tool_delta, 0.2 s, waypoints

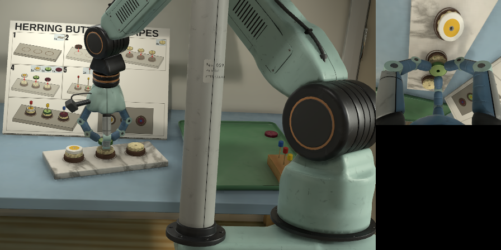R -156 554 1360, 0 100 9, -18 -9 98, 28, tips 0 -23 132, 19 10 133, -19 11 133. Base. Camera 604, 2 34 94, 100 -7 0

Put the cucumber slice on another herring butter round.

R500499508500500499486t500505497i492496496m508496496 B499500500
